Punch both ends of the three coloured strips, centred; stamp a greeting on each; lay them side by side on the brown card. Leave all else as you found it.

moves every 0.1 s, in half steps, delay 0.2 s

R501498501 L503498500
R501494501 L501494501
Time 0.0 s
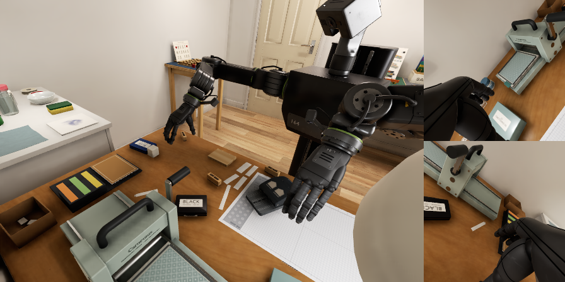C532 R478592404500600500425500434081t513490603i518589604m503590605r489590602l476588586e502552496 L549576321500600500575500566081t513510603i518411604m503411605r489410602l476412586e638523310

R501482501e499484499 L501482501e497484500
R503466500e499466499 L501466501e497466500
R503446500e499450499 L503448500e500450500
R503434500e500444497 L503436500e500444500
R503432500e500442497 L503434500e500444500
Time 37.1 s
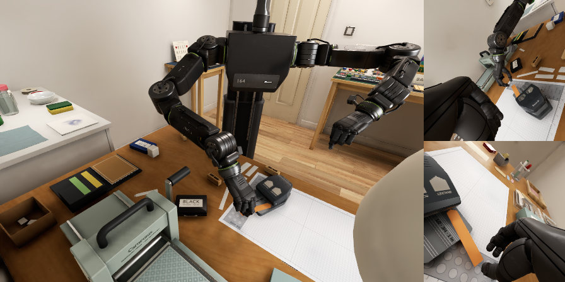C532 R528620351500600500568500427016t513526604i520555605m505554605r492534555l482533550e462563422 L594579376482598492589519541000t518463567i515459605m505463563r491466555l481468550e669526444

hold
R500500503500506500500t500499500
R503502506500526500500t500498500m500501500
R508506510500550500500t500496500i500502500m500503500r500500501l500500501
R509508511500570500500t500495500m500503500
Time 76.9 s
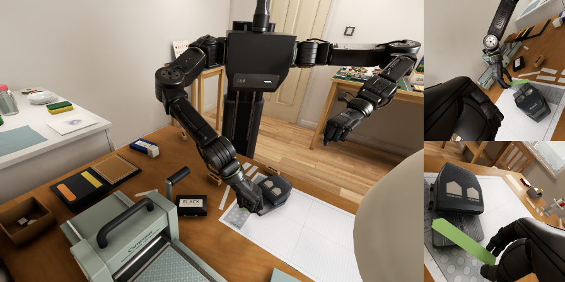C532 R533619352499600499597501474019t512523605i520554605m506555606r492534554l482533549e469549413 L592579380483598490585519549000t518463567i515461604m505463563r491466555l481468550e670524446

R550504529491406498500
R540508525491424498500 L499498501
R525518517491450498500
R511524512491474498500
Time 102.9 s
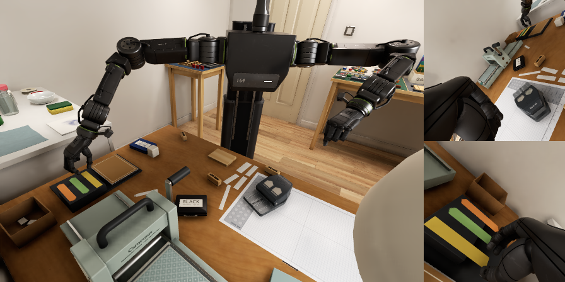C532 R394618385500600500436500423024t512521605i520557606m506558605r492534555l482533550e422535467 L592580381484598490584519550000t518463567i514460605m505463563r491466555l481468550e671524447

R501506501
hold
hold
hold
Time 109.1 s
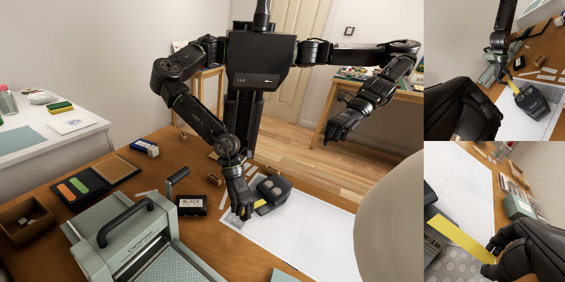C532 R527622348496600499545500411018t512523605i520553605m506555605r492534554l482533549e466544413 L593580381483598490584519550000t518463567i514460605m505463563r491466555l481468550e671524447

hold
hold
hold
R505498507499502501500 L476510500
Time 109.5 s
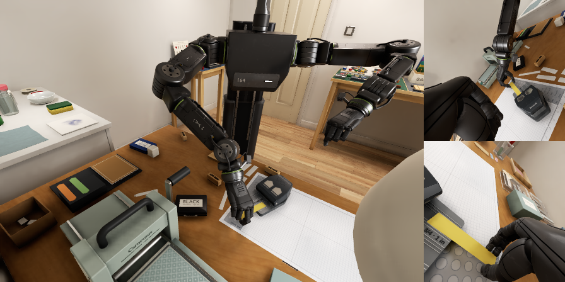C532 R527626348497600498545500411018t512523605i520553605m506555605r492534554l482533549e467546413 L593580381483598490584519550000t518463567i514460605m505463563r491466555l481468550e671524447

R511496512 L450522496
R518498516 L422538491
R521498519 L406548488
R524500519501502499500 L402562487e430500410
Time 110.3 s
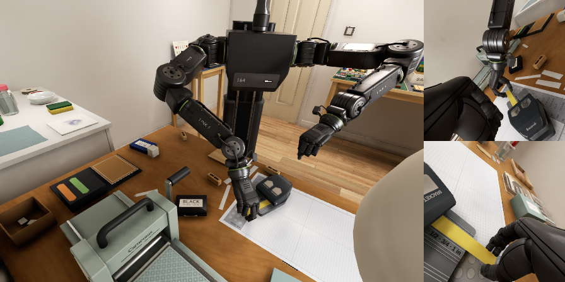C532 R533626352497600498543500410018t512523605i520553605m506555605r492534554l482533549e468548413 L572593378484598491584519550000t518463567i514460605m505463563r491466555l481468550e659523430

R518500513501500496500 L486580501
Re507498495 L497550503
L500524503
R500498503t500502500i499500500m500499500
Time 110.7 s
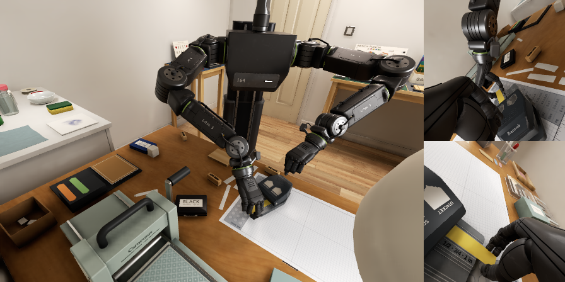C532 R536626354500600499544500410018t512523605i520553605m506555605r492534554l482533549e469549413 L567608377483598491584519550000t518463567i514460605m505463563r491466555l481468550e653535424

Rt500500499i499502500m500501500r500500501
Rt500498500i500504500m500502500l500500501
Rm499502500
hold
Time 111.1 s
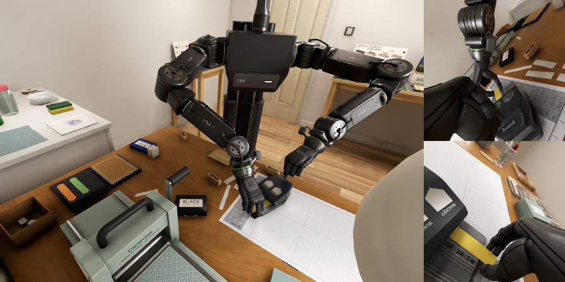C532 R537626354500600500544500410019t512523605i520555605m506556605r492534555l482533549e470548413 L567610377483598490584519550000t518463567i514460605m505463563r491466555l481468550e653538424

Rm500501500
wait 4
L497498503
hold
hold
hold
Rt500505500i500497500m500497500
Ri500495500m500495500
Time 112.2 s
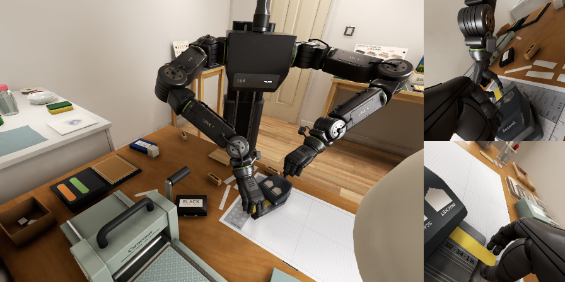C532 R537626354500600500544500410023t512521605i520557605m505558605r492534555l482532550e470548413 L567610377483598490584519550000t518463567i514460605m505463563r491466555l481468550e653538424

Rt501503500i500499500m500499500
Rt501504499i500498499m500498499l500500499
Rr500500499
R499498499500496500500t500504499
R496498496500494500500
R499498499500494500500
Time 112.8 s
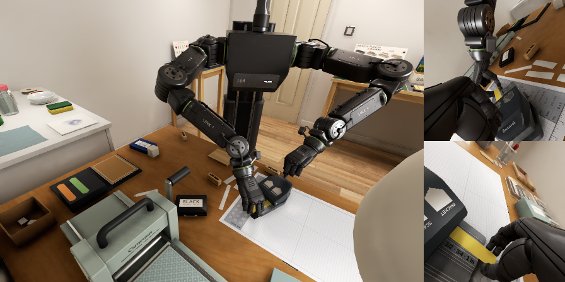C532 R537626354500600500544500410018t513524605i520555605m506555605r492534555l482533549e470548413 L567610377483598490584519550000t518463567i514460605m505463563r491466555l481468550e653538424

R504498504i499498500
hold
hold
R502500504t500502499i500499500m500499500
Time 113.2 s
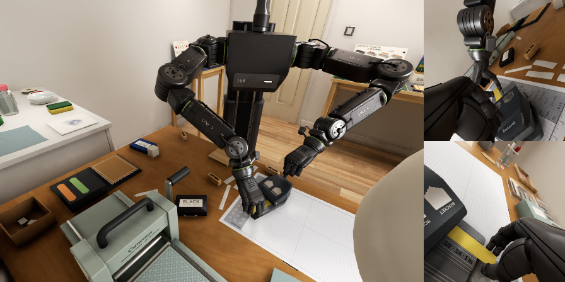C532 R537626354500600500546500411018t513524605i520555605m506555605r492534554l482532549e470548413 L567610377483598490584519550000t518463567i514460605m505463563r491466555l481468550e653538424

Rt500499500i500501500m500501500r500500501
Rt500497500i500503500m500502500l500500501
Rt500497500
hold
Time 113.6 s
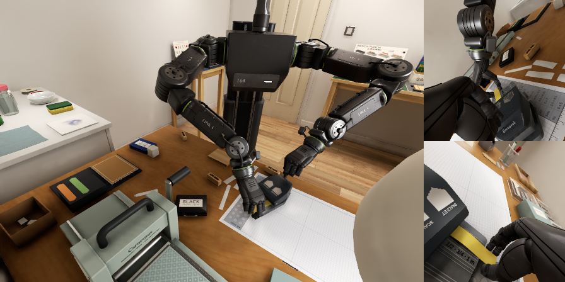C532 R537626354500600500546500411019t512524605i520555606m506556605r492534555l482532549e470548413 L567610377483598490584519550000t518463567i514460605m505463563r491466555l481468550e653538424

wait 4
Rt500506500i500494500m500495500
Rt501503500i500498500m500499500
Rt500503500i500498500m500498500
Rt500503499i500498499
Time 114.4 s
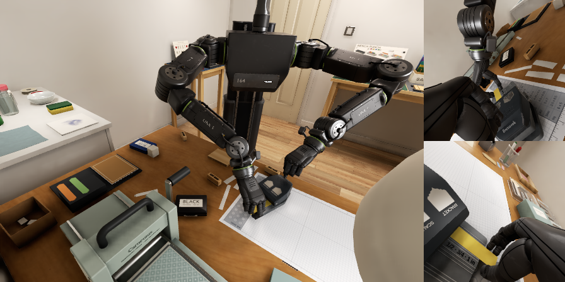C532 R537626354500600500546500411019t512523605i520555606m506555605r492534555l482532550e470548413 L567610377483598490584519550000t518463567i514460605m505463563r491466555l481468550e653538424

R497498500r500500499l501500499
R494498500500498500500
R494498500500496500500
R500498503
R506498505
hold
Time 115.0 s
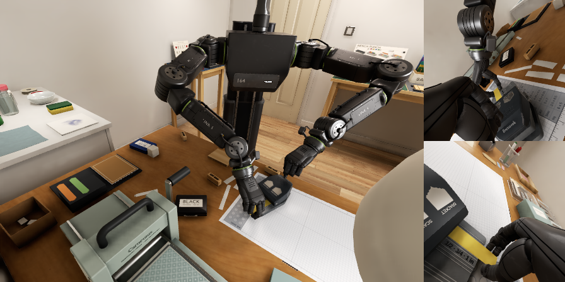C532 R537626354500600500547500412019t512523605i520554605m506555606r492534555l483532549e470548413 L567610377483598490584519550000t518463567i514460605m505463563r491466555l481468550e653538424

hold
Rt501500500i500501500m500500499
Rt501498500i500503500m500502500r499500501l500500501
Ri500503500
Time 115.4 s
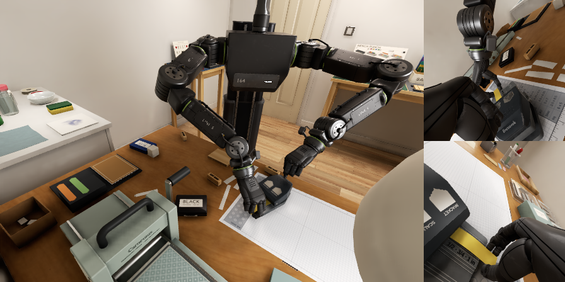C532 R537626354500600500548500412019t512523605i520554605m506556606r492534554l483532549e470548412 L567610377483598490584519550000t518463567i514460605m505463563r491466555l481468550e653538424

Rt500498500r500500501
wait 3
R496500502
R494500500
hold
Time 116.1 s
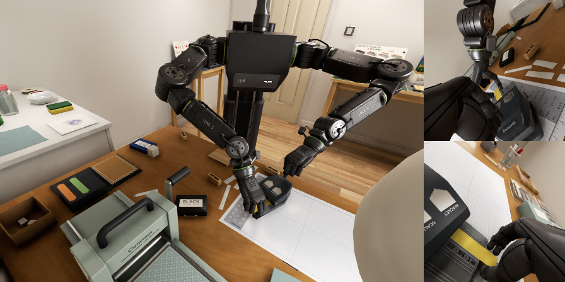C532 R537626354500600500548500412024t513521605i520557605m506557606r492534556l482532550e470548412 L567610377483598490584519550000t518463567i514460605m505463563r491466555l481468550e653538424

hold
hold
Rt500504500i500498500m500496500
Rt500505500i500496500m500495500
Ri500496500
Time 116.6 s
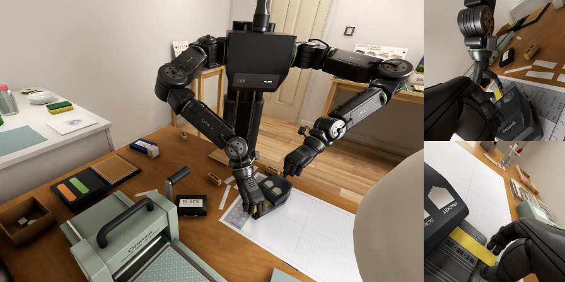C532 R537626354500600500548500412023t513521605i520557605m506557606r492534556l482532550e470548413 L567610377483598490584519550000t518463567i514460605m505463563r491466555l481468550e653538424

Ri499500500
Rt500503499i499500500r500500499l500500499
R497498500500502500500m500497499
R494498497t500503499i500499500
R497498500
R503498503r500500499
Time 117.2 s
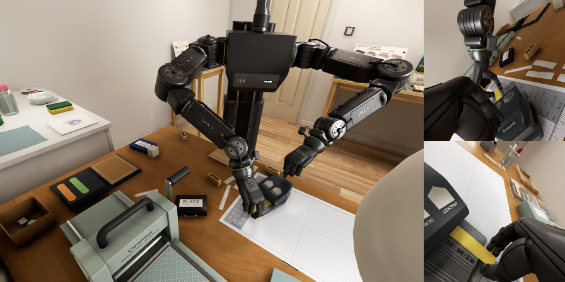C532 R537626354500600500548500412018t513524605i519555605m506555606r492534555l482532549e470548413 L567610377483598490584519550000t518463567i514460605m505463563r491466555l481468550e653538424

R506500505
hold
Rt500502500i500501500m499499499
R500498503t500499500i500502500m499501499r500500501
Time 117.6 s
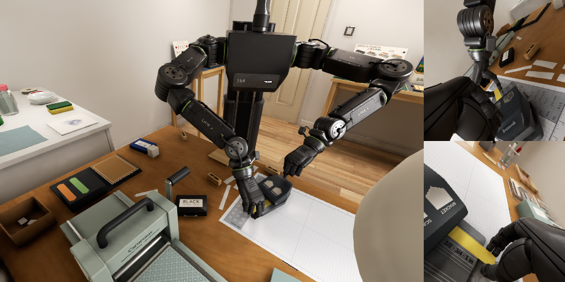C532 R537626354500600500547500412018t513524605i520554605m506554606r492534554l482532549e470548413 L567610377483598490584519550000t518463567i514460605m505463563r491466555l481468550e653538424

Rt500498500i500503500m500503499l500500501
Rt500497500r500500501
Rt500498500m500502500
hold
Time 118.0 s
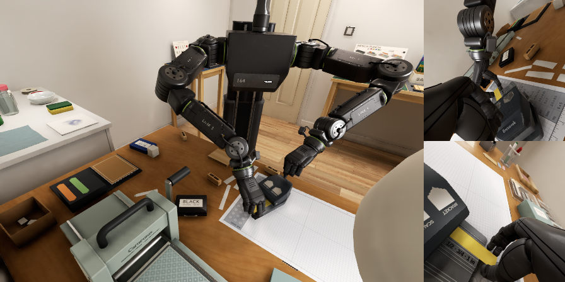C532 R537626354500600500547500412022t512522605i520557605m505557605r492534555l482532550e470548413 L567610377483598490584519550000t518463567i514460605m505463563r491466555l481468550e653538424

hold
L500512503
L502524504
L503534506
L503534506
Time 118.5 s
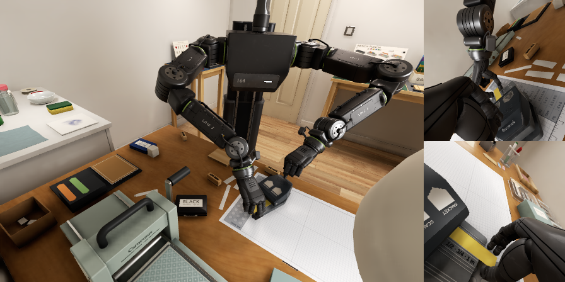C532 R537626354500600500547500412024t512521605i520557605m505557605r492534555l482532550e470548413 L567611377483598490584519550000t518463567i514460605m505463563r491466555l481468550e653538424

L505534507
L503536506
L503540506
L503544506
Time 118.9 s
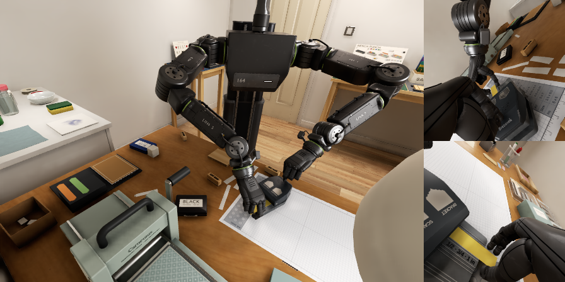C532 R537626354500600500547500412024t512521605i520557605m505557605r492534555l482532550e470548413 L568615378483598489584520550000t518463567i515461604m505463563r491466555l481468550e653542425

hold
Li500498501
hold
L502516504
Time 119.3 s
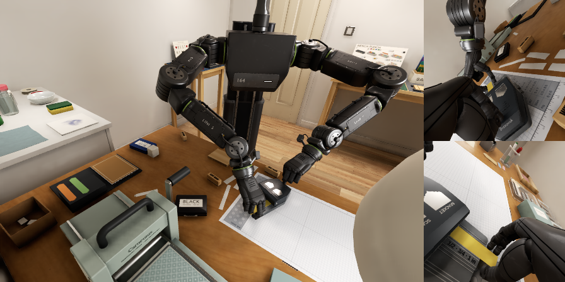C532 R537626354500600500547500412024t512521605i520557605m505557605r492534555l482532550e470548412 L568618378483598490584520550000t518463567i515462604m505463563r491466555l481468550e652544425

hold
Li499496501
L500504503
L497482503
Rt500506500i500495500m500495500 L494458500i499497501
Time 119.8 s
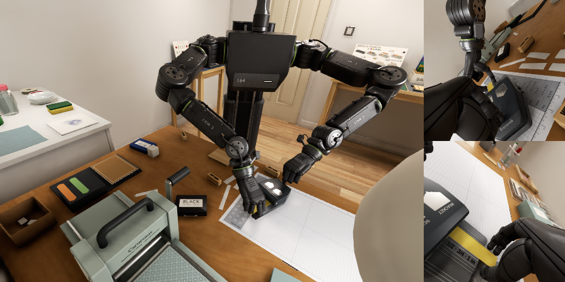C532 R537626354500600500547500412024t512521605i520557605m505557605r492534555l482532550e470548413 L568618378483598490584520550000t518463567i515462604m505463563r491466555l481468550e652544425

L493440499e501450493
Rt500502500i500499500m500499500 L494424500i499496501
Rt500504499i500499499m500498499l500500499 L501406501
Rr500500499 L522392506i500499500
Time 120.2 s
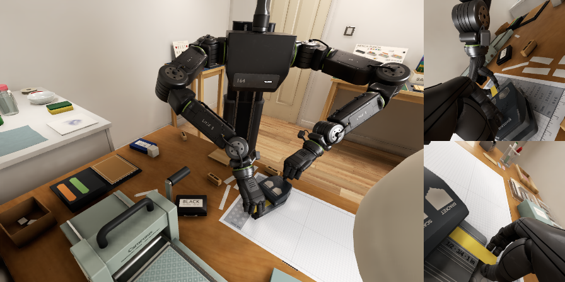C532 R537626354500600500547500412019t512523605i520554606m505555606r492534555l482532550e470548413 L568613378483598490584520550000t518463567i514459605m505463563r491466555l481468550e653540425

Ri500498500 L554394511
R491498498 L583402515e562440569
R474498487 L601410516500498500500i500499501e573468590
R459496477 L602420519
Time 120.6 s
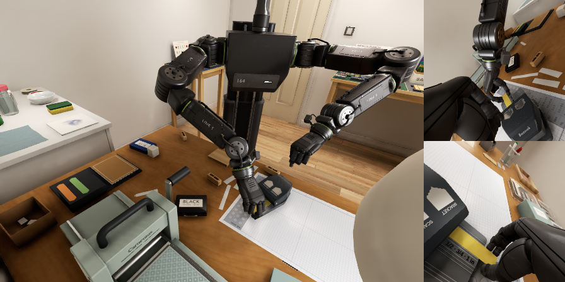C532 R537626354500600500547500412019t513524605i520555605m505555605r492534554l482532549e470548413 L573595378484598490584519550000t518463567i515461604m505463563r491466555l481468550e659524430

R449494473 L589434518
R455482475500490500500 L563452514
R468468485500474500500e491460498 L536474508
R487462494500452500500 L513488504
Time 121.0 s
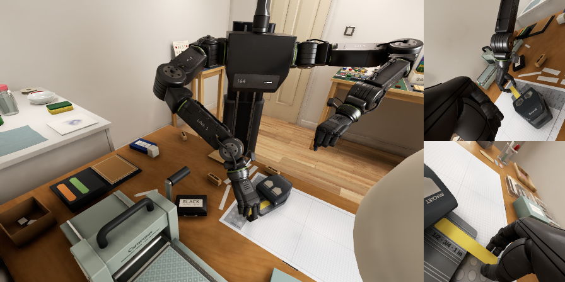C532 R532626351500600500547500412018t513524605i520554606m505555605r492534554l482532549e468547413 L587583380483598489584520551000t518463567i515460604m505463563r491466555l481468550e668523443

R503470503500432500500
R515482508499418501500
R525488514499406499500
R529492518499398499500
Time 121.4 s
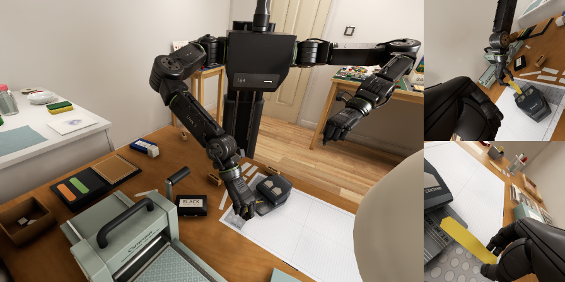C532 R528621349499600500566501425018t513524605i520554606m505555605r492534554l482532549e467541413 L592579381483598490584519551000t518463567i515460604m505463563r491466555l481468550e671523447

R535494524497396497500
R541496526494394497500
R548498530491396498500e585524480
R551502533490400499500
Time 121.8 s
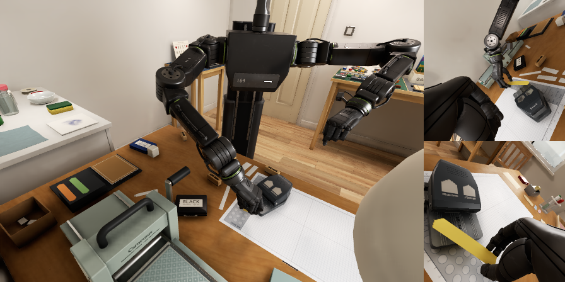C532 R532619351499600500596501471018t513524605i520554606m505555605r492534554l482532549e470550413 L592579381484598490584519551000t518463567i515460604m505463563r491466555l481468550e671523447

R547504529490410499500
R538510523491428498500
R522518517491454498500
R509524511493478496500
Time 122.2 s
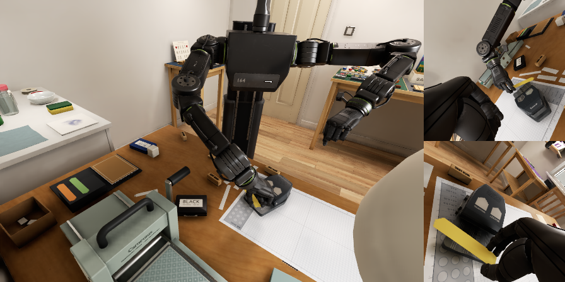C532 R541620355502600495596500528018t513524605i520554606m505555605r492534554l482532549e484554410 L592579381484598490584519551000t518463567i515460604m505463563r491466555l481468550e671523447

R500518506
hold
hold
hold
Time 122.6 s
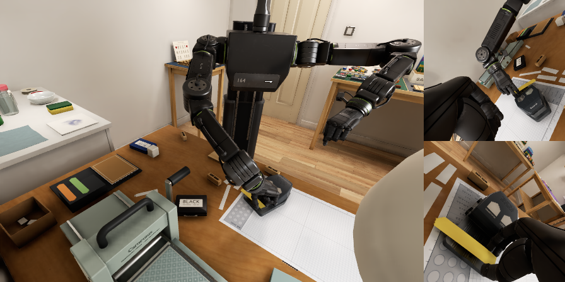C532 R544623357505599491588499547018t513524605i520554606m505555605r492534554l482532549e491556410 L592579381484598490584519551000t518463567i515460605m505463563r491466555l481468550e671523447

hold
Rt500502500i500499500m500499500
Rt500500499i500501500m500501500r500500501
Rt500498500i500503500m500502500l500500501
Rt500497500m500502500
Ri500502500m500502500
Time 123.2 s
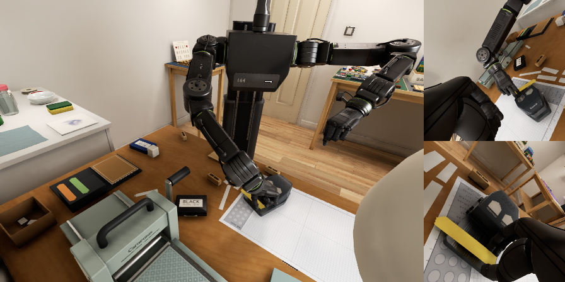C532 R544623357505599491588500547019t513524604i520555606m505556605r492534555l482532549e491557410 L592579381484598490584519551000t518463567i515460604m505463563r491466555l481468550e671523447

hold
R497482503500502500500
R497458506500508500500
R493450510501534501500
R488460519503570503500e393468514
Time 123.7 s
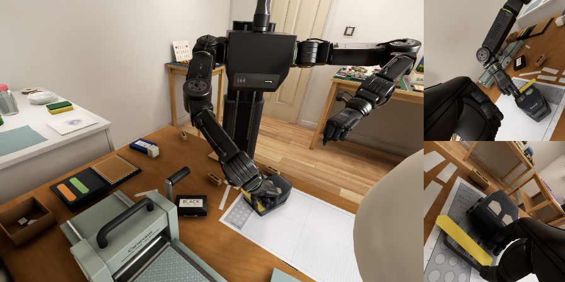C532 R544623357505599491588500547024t512521605i520557606m505557605r492534555l482532550e491556410 L592579381484598490584519551000t518463567i515460604m505463563r491466555l481468550e671523447

R483478528506602503500e381460522
R481488534506618500500e393442520
R481492534507618495500e419428516
R485494532507608493500e448432510
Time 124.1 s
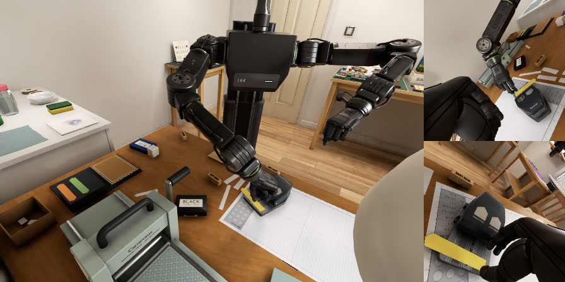C532 R542616359499600491599502516024t512521605i520557606m505558605r492534555l482532550e475551412 L592579381484598490584519551000t518463567i515460604m505463563r491466555l481468550e671523447

R488496532507600493500e460476515
R489498533508604494500e462524525
R486498530505614494500
R483496528501624493500
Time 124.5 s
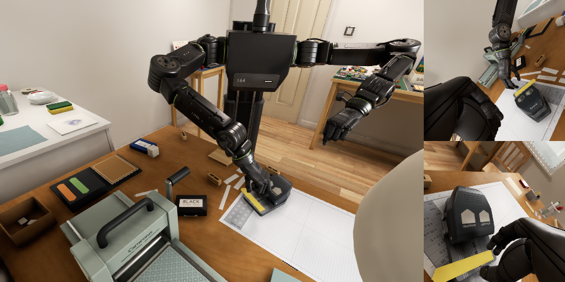C532 R539616364497600496589501454024t512521605i520557606m505558605r492534555l482532550e464541414 L592579381484598490584519551000t518463567i515460604m505463563r491466555l481468550e671523447

R482496526498628493500e505558512
R482500529498630493500e527548500
R483502531498628493500e547520481
R488506535500622494500e577452451
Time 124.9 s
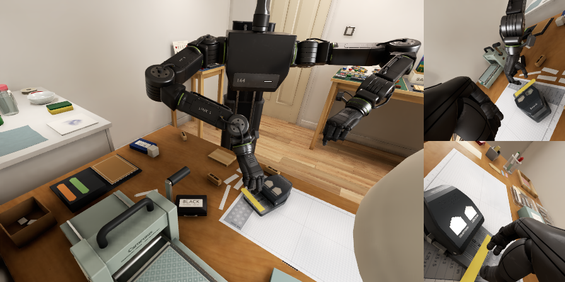C532 R537616370499600501540501408024t512521605i520557606m505558605r492534555l482532550e460550418 L592579381484598490584519551000t518463567i515460604m505463563r491466555l481468550e671523447

R488506535498616496500e608382431
R483504531499618499500e638348430
R476504527497622500500e650362450 Le500500500
R476500524496612502500e632402473
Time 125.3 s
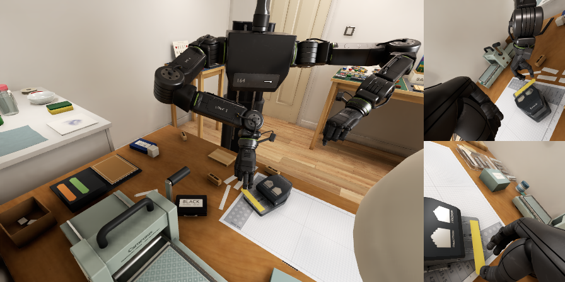C532 R536617376505600500471502404024t512521605i520557606m505558605r492534555l482532550e470546412 L592579381484598490584519551000t518463567i515460604m505463563r491466555l481468550e671523447

R481500521496592502500e601440489
R487498515499562501500e565466497
Re534488498
Le498504496
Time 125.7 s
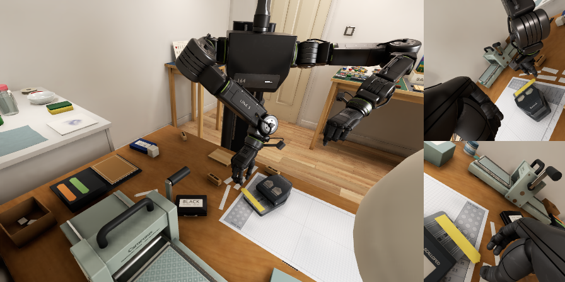C532 R533618380505600494420501441024t512521605i520557606m505558605r492534555l482532550e491527406 L592580381484598490584519551000t518463567i515460605m505463563r491466555l481468550e671523447

hold
hold
hold
hold
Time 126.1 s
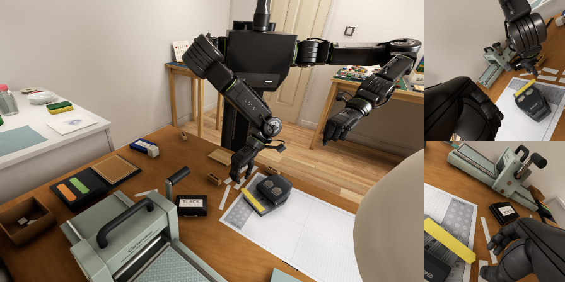C532 R532618380504600494412500453024t512521605i520557606m505558605r492534555l482532550e495526406 L592580381484598490584519551000t518463567i515460605m505463563r491466555l481468550e671523447

R504512490500504500500
R509524478500508500500
R511532475500508500500
R509530481
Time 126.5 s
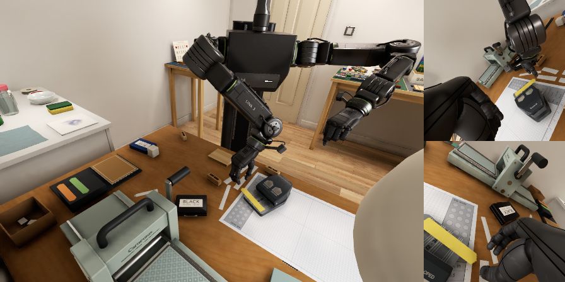C532 R532619380503600494411500454024t512521605i520557606m505558605r492534555l482532550e495526406 L592579381484598490584519551000t518463567i515460605m505463563r491466555l481468550e671524447

R504526490
R501522496
R499514499
Rt500504500i500496500m500497500
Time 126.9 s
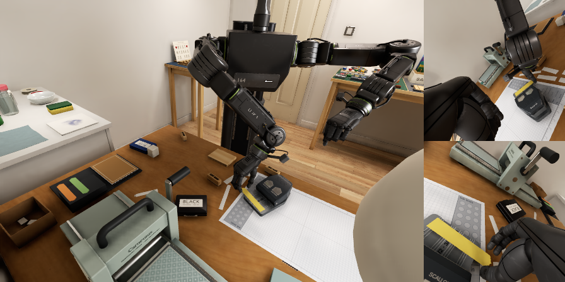C532 R534624376503600495410500456024t512521605i520557606m505558605r492534555l482532550e499531405 L592579381484598490584519551000t518463567i515460605m505463563r491466555l481468550e671524447

R499502501t500506500i500495500m500495500
Rt500503500i500497500m500497500
R499498501500502500500t500503499i500498499
R497496500500500500500t500504499i500497499r500500499l501501499
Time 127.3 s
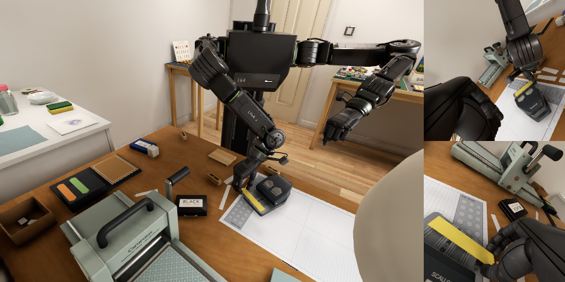C532 R534626376503600494410500456019t512523605i520554606m505555606r492534555l482532550e499533405 L592579381484598490584519551000t518463567i515460604m505463563r491466555l481468550e671524447

R497480492500490500500
R492464479501474501500m500498499e487464499 Le499500499
R486462453503444503500
R482472430504416504500e444476503
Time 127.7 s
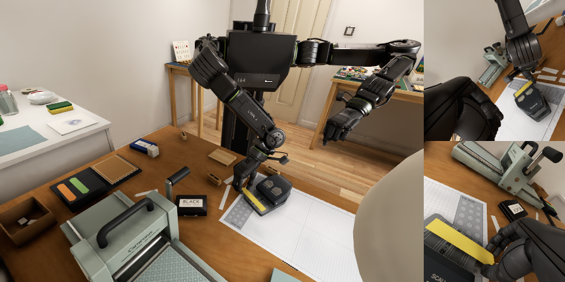C532 R534624375503600495411500454018t512523605i520554605m505555606r492534554l482533549e499533405 L592579381484598490584519551000t518463567i515460605m505463563r491466555l481468550e671524447

R479484416506396505500e414510506
R479490416503388506500e392534513 Le497498494
R479494425502386504500e386546522
R480496436499388504500e405538522
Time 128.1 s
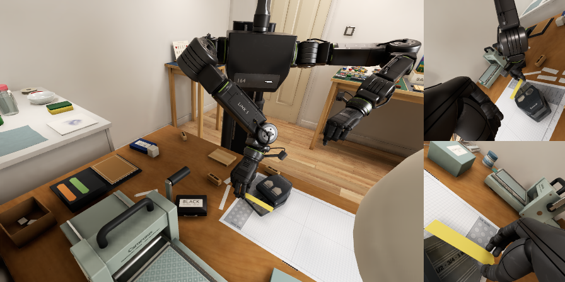C532 R531620364502600499442501419018t512523605i520553605m505555605r492534554l483533549e491528406 L592579381484598490584519551000t518463567i515460605m505463563r491466555l481468550e671523447

R483500447499390501500e418528526
R485502457497392500500e443516519
R488500465499402499500e461514513
R490502472499418499500e479510508
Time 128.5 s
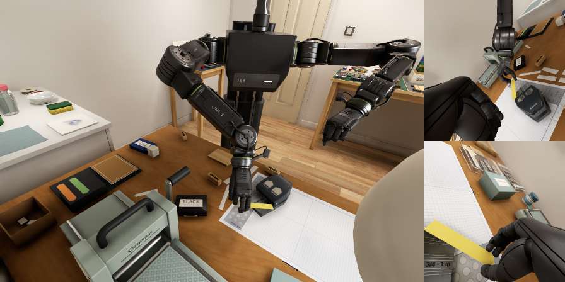C532 R529620353499600501503501400018t512523605i520553605m505555605r492534554l483533549e475534409 L592579381484598490584519551000t518463567i515460605m505463563r491466555l481468550e671523447

R495500482497448497500e492508503
R497500492497474497500e494508503
Re500504500
hold
